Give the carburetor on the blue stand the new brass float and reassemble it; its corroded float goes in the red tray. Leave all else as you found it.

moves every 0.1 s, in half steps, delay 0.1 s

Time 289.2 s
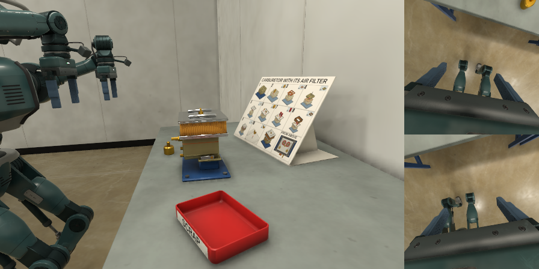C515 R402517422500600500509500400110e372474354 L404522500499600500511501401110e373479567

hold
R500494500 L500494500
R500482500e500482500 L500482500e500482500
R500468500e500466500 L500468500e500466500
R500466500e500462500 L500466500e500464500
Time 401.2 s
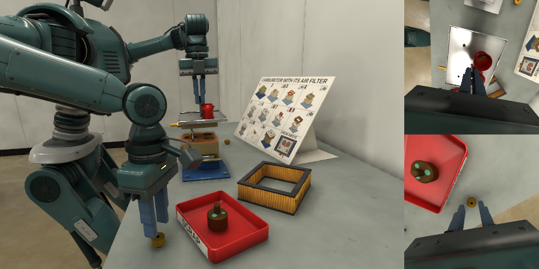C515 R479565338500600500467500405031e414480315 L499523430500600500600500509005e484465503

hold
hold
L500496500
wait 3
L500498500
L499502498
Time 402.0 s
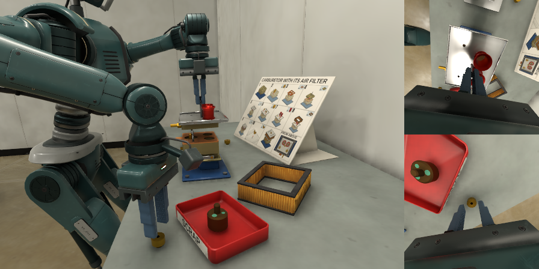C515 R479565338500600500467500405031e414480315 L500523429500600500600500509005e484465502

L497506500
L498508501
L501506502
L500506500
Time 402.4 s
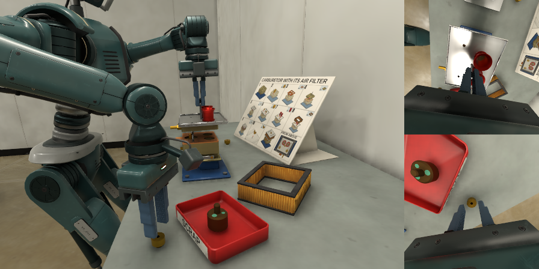C515 R479565338500600500467500405031e414480315 L499525429500600500600500509005e484466502

L499508498
L499508498
L500506500
L500506500
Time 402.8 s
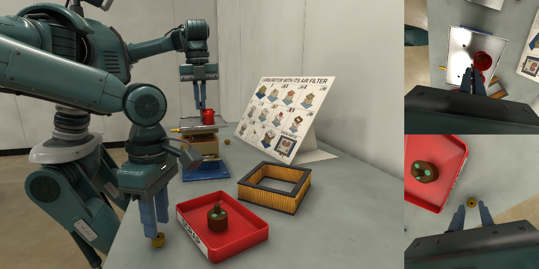C515 R479565338500600500467500405031e414480315 L499527428500600500600500509005e484467502

L498506501
L498508501e500498500
L500508500e500500500
L500506500
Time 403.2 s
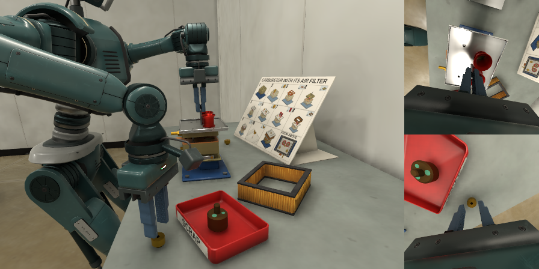C515 R479565338500600500467500405031e414480315 L499530428500600500600500509005e484468502

L500506500
L500506500
L500506500
L500508500
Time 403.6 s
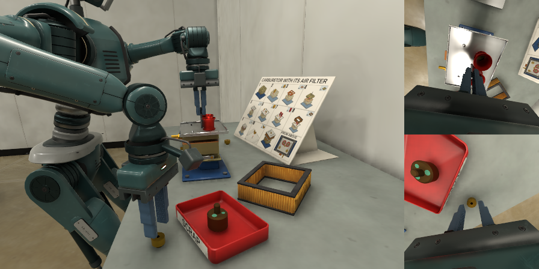C515 R479565338500600500467500405031e414480315 L499532428500600500600500509005e484469502

L498506501
hold
hold
R497512500 L500500500500500500517
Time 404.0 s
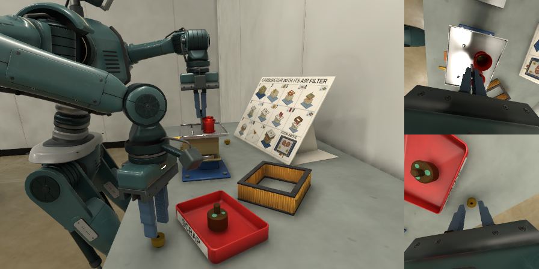C515 R479565338500600500467500405031e414480315 L499533428500600500600500509005e484469502

R497524500
R497530500
R500530500500500500486
R500520500
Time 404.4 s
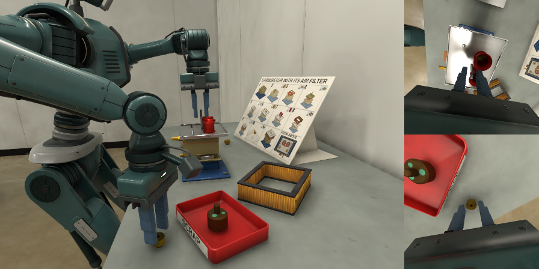C515 R478569338500600500467500405031e416480315 L499533428500600500600500509022e484469502

R500510500 L500496500
L500478500
L500456500
L504442507
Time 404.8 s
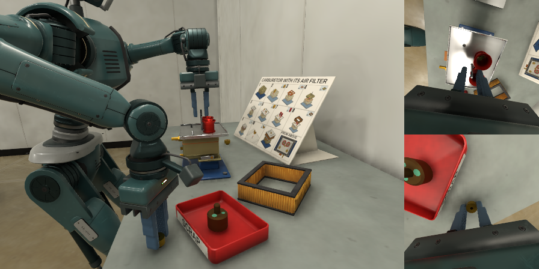C515 R479571338501600500468500405024e417481315 L499531428500600500600500509022e484468502

R500504500500500500490 L507440515500494500509
L512462527500468500500
R500502500 L515492537500438500500
R500484503 L523522553500412500500
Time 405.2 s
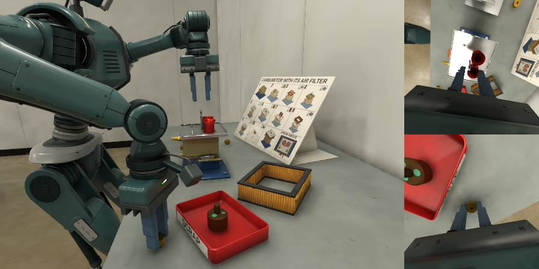C515 R479571338501600500468500405024e417481315 L501520433500600500597500524031e483463507

R502464509500498500500 L529540567500398500500
R504450527500490500500 L531550573498394501500e496506558
R509448552500478500500 L531552576498392501500
R514450574500466500500 L532552577500392503500
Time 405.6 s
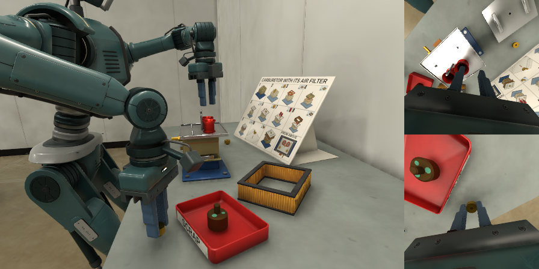C515 R479565341501600500470500405024e415480315 L506528445501600500564500576031e483464516

R517452590501460502500 L531552576500392503500
R518452594501460502500 L530554574500392500500
R519452596500458500500 L531556573500390500500
R519452596500458500500 L531558573500390500500
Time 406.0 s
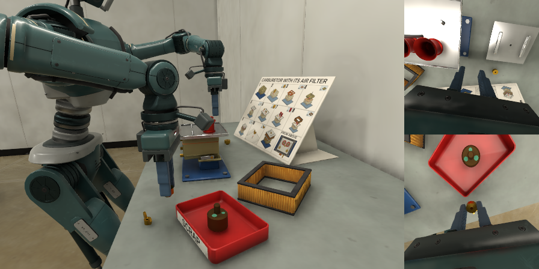C515 R482555358500600500496500400024e424481315 L512539460500600500492500600031e481467527

R519452596500460500500 L531558573500392500500
R518452594501460502500e590492525 L530558571500394500500e495514522
R516452595501458502500e595486534 L529560570498392501500e493522526
R519452596500458500500e597484542 L528554562498392501500
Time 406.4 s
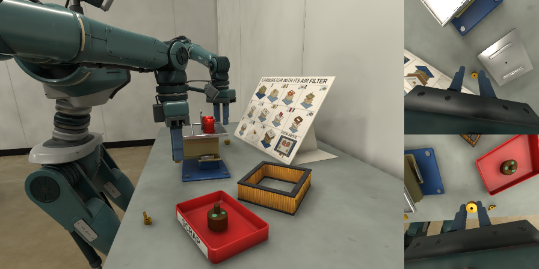C515 R486545379500600500526500403024e441482319 L519551476500600500424500565031e479471535

R517454597502460499500e595486549 L523550556498400501500
R519454596502460499500e592480559 L518544537500436500500
R519454593500460500500 L508538519
R518458586500460500500 L504526507
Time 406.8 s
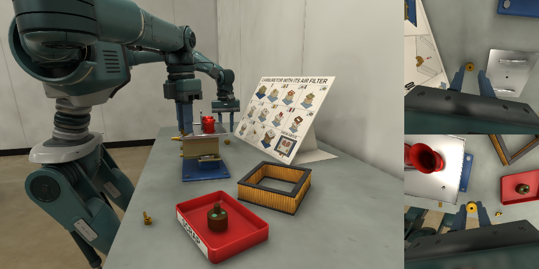C515 R491533401500600500557500418024e467477333 L524563487500600499400500503031e478478539

R515464575501462502500 L501512504
R508486551501474502500
R504506527 L500502500
R502514509502500499500
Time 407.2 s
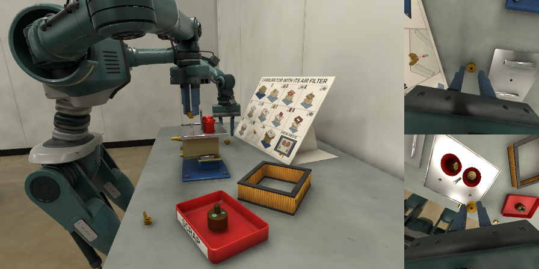C515 R493528414499600500573501432024e475475342 L524566488500600500400500503031e478478539

R501510504
hold
R501502502
hold
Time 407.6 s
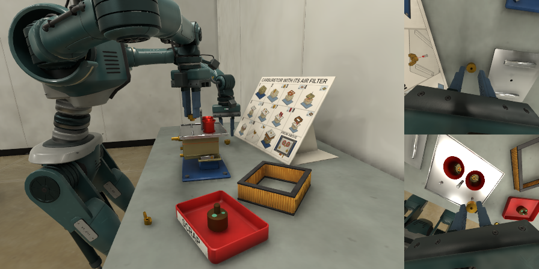C515 R494530416500600501573501432024e476476343 L524566488500600500400500503031e478479539

hold
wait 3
R499516498
R496530495501500502500
R496536498
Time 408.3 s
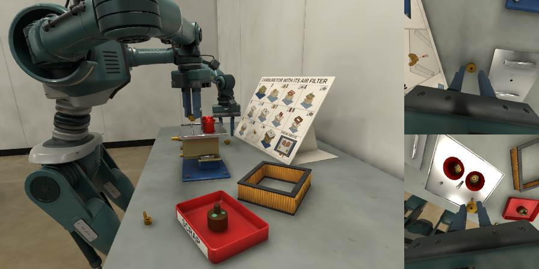C515 R494532416500600501573501432024e476478342 L524566488500600500400500503031e478479539

R497536500
R500530500
R500524500
hold
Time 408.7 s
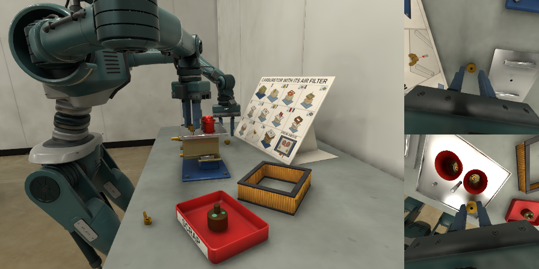C515 R493538415499600501573502432024e476480342 L524566488500600500400500503031e478479539

R498506501
hold
hold
R500506500500546500500e501498502
R500506500498592501500
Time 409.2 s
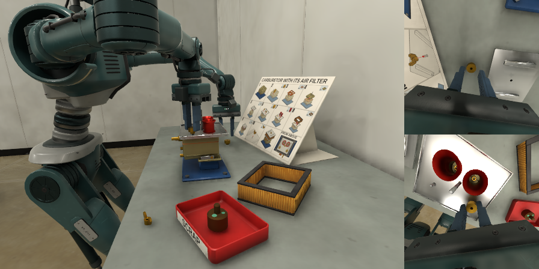C515 R493539415499600501571501430024e476481342 L524566488500600500400500503031e478479539

R500506500500614500500
R498506501500616500500
R498506501500616500500e501500502
R498506501501618502500
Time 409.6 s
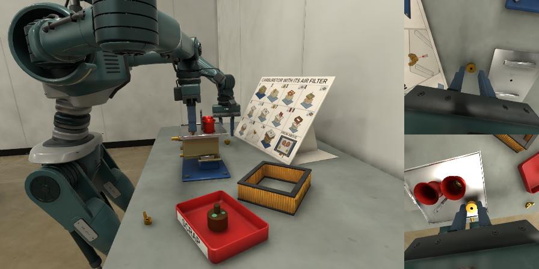C515 R493539415501600501499501400024e476481342 L524566488500600500400500503031e478478539

R500506503501618502500
R500506503498620501500
R500506503500620500500e504500505
R501506502500618500500
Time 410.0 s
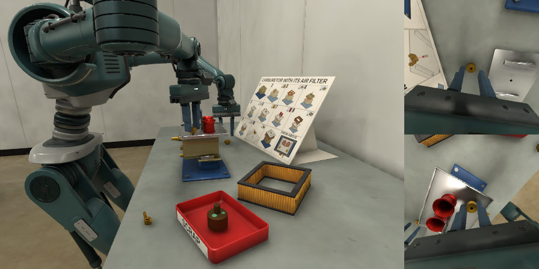C515 R493539415501600500425501434024e476481342 L524566488500600500400500503031e478478539

R501506502500618500500
R501506502500616500500
R501506502500618500500
R501506502500618500500e503502503
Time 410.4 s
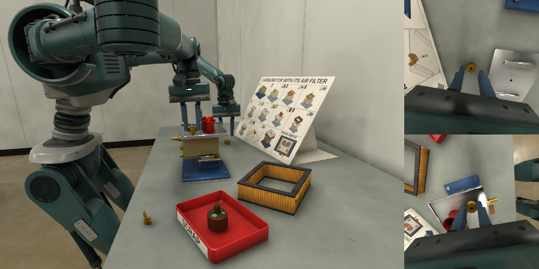C515 R493539415501600500401501510024e476481342 L524566488500600500400500503031e478478539

R501506502500618500500
R501506502500618500500
R501506502500616500500
R501506502500618500500e503498503
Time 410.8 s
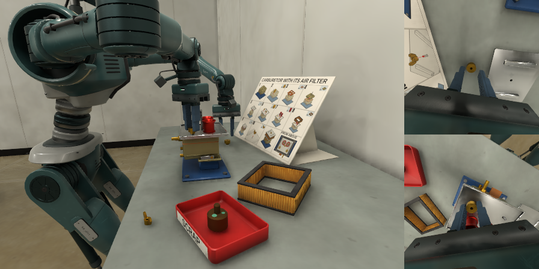C515 R493540415501600499441501581024e476482343 L524566488500600500400500503031e478478539

R501506502500618500500
R501506502498618501500
R501506502498618501500
R501506502498616501500
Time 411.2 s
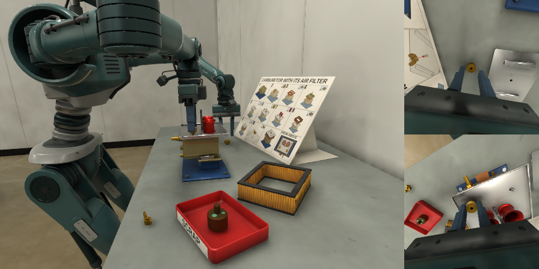C515 R493540415500600499521501598024e477482343 L524566488500600500400500503031e478479539

R500506500500616500500
R500506500498616501500e500498500
R500506500498616501500
R501506502498610501500
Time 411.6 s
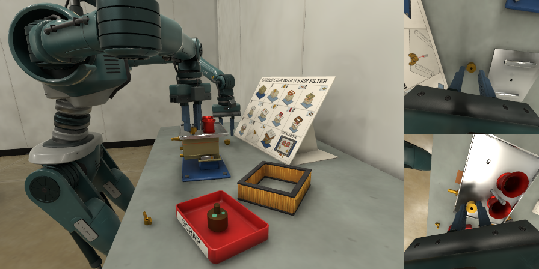C515 R493540415499600500591501541024e476482343 L524566488500600500400500503031e478478539

R500506500498572501500
hold
R500506500500506500500
hold
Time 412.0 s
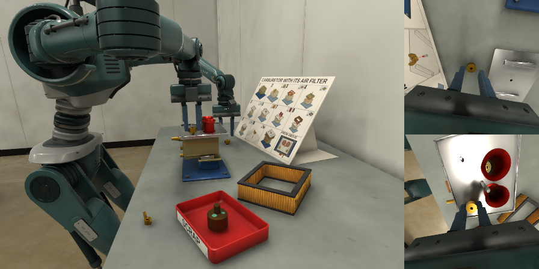C515 R493540415499600500599501511024e476483342 L524566488500600500400500503031e478478539

hold
R500500500
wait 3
R500502500500452500510
R500506500500402500507
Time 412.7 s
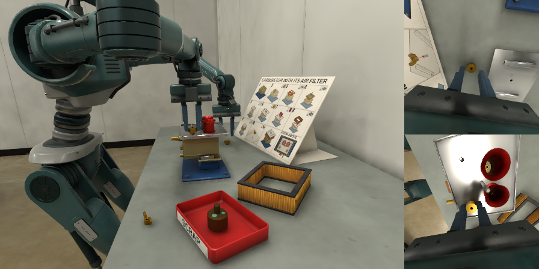C515 R493540415499600500599501510024e476483342 L524566488500600500400500503031e478478539

R500504500500378500500
R500502500500378500500e503494503
R500500500500378500500
R500500500500376500500
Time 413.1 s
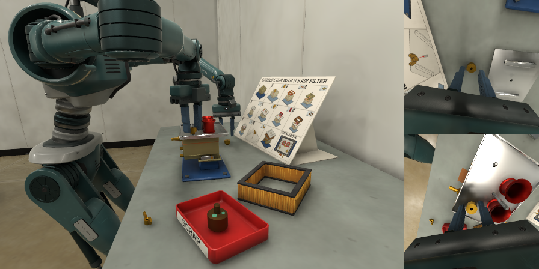C515 R493540415499600499564501577031e477483343 L524566488500600500400500503031e478478539

R500500500500378500500
R500500500500378500500
R500500500501378502500e499496498
R502500499501376502500
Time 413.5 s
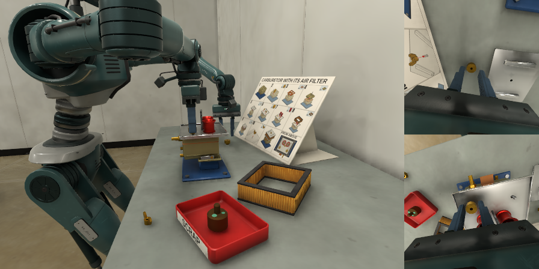C515 R493540415501600498482502598031e477483343 L524566488500600500400500503031e478478539

R503500500502376499500
R500502500502378499500e497494497
R500500500500378500500
R500498500500380500500
